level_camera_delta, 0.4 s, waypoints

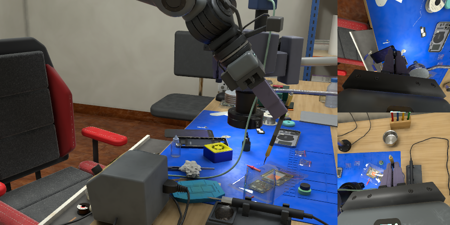R 205 195 685, 63 76 -13, -19 0 -98, 7. L 164 230 1195, 0 100 0, 82 0 -58, 9. Base. Camera 1160, 1 29 96, 100 -2 0

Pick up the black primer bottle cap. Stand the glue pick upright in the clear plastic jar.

R494553501500500500494 L500500501500500500491 B500500500
